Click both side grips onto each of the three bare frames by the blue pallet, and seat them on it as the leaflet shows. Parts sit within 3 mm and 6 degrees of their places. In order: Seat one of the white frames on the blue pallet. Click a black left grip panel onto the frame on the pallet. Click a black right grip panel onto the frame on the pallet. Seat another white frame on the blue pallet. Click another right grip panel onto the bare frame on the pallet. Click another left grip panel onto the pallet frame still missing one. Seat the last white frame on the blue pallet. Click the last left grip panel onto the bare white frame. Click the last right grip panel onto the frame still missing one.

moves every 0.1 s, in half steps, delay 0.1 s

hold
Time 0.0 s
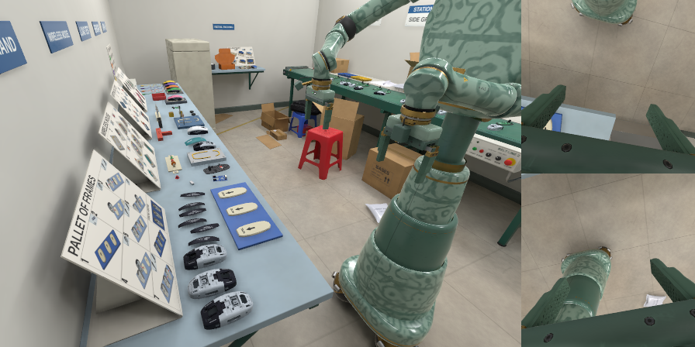C530 R556583486501600500460500592110e586503547 L591581393500600500541500409110e662534400

Le501500489
Le501500473
Le503498465
hold
hold
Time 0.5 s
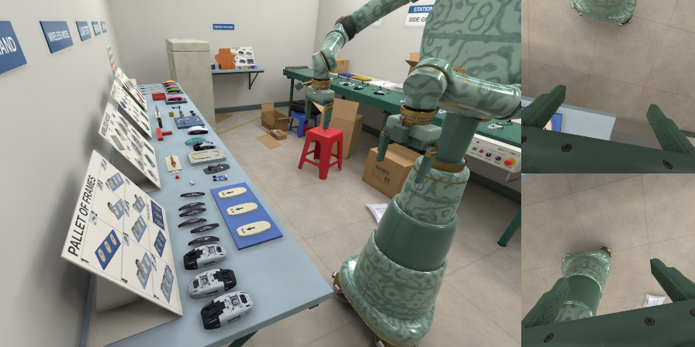C530 R556583486501600500460500592110e586503547 L591581393500600499540499409110e662533395

L502498501
R502498501
hold
hold
B501500500
B503499500
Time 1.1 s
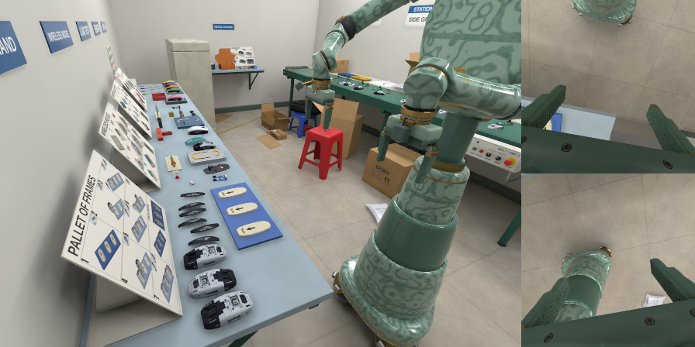C530 R556583486501600500460500592110e586503547 L591581393500600500540500409110e663533394

B505499500
B507498500
B509498500
B512497500
B514497500
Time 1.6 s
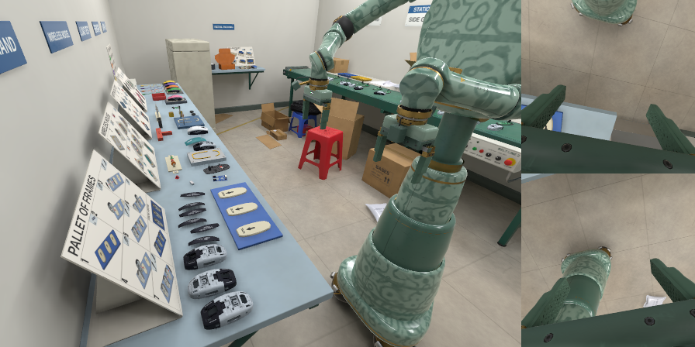C530 R553582485501600500460500592110e583503546 L588581393500600500540500409110e660533394

B515496500
B517495500
B520495500
B521495500
B523495500
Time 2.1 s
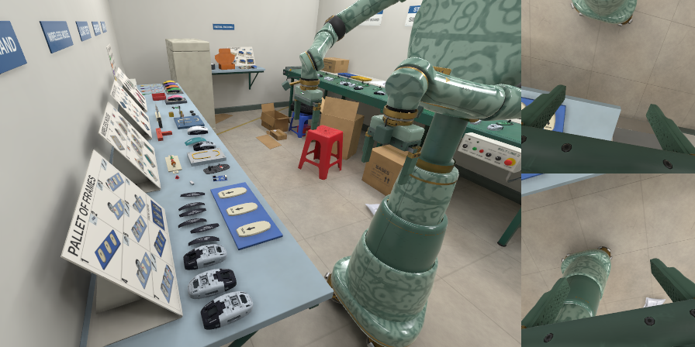C530 R544582484501600500460500592110e574503545 L579581391500600500540500409110e650533392

B525494500
B526494500
B526493500
B527493500
B529493500
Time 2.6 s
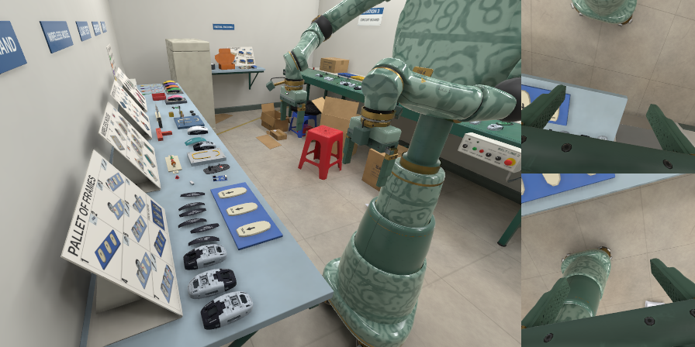C530 R530583481501600500460500592110e560503542 L565581389500600500540500409110e636533390

B531493500
B530493500
B531492500
B531492500
B531492500
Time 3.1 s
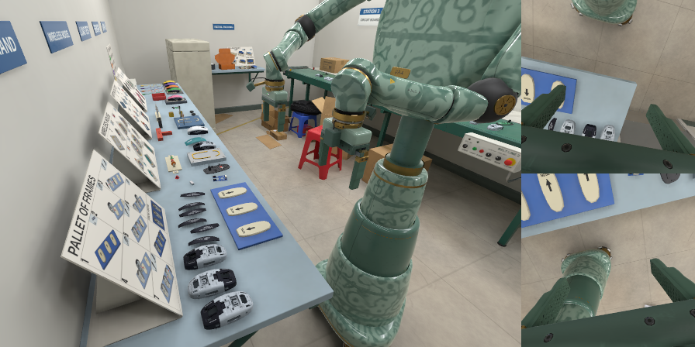C530 R513583478501600500460500592110e543503539 L548581385500600500540500409110e619533387

B531492500
B532492500
B532493500
B531493500
B530493500
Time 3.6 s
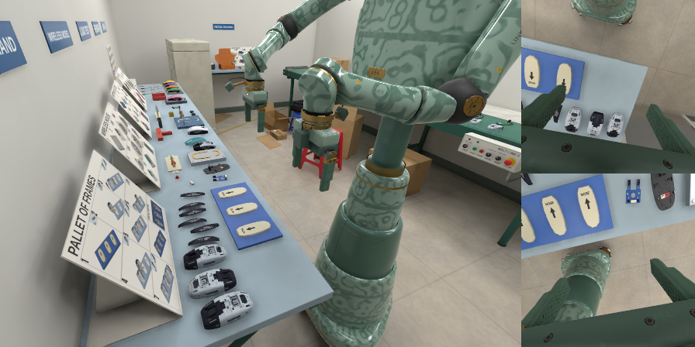C530 R495583475501600500460500592110e525503536 L531581383500600500540500409110e602533384

B529493500
B529493500
R500500500 L500500500 B527493500
B526493500
B525494500
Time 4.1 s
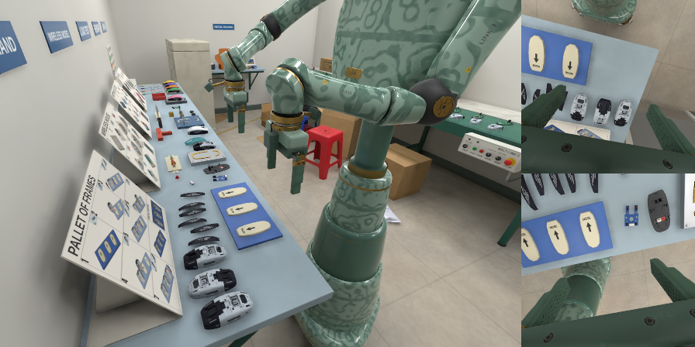C530 R479583472501600500460500592110e509503533 L514581380500600500540500409110e586533381

B523494500
B522495500
B520495500
B518496500
B516496500
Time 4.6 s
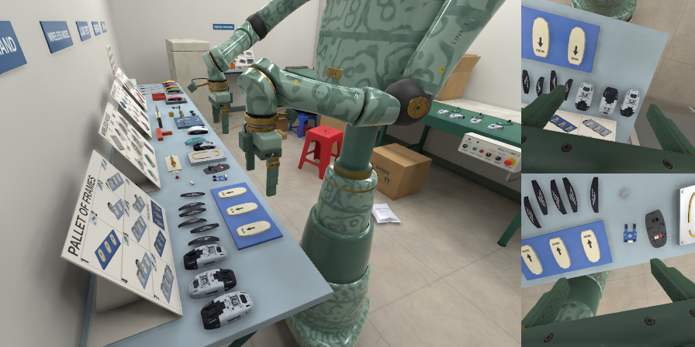C530 R467583470501600500460500592110e496503531 L503581378500600500540500409110e573533379

B514496500
B512497500
B510498500
B508498500
B505498500
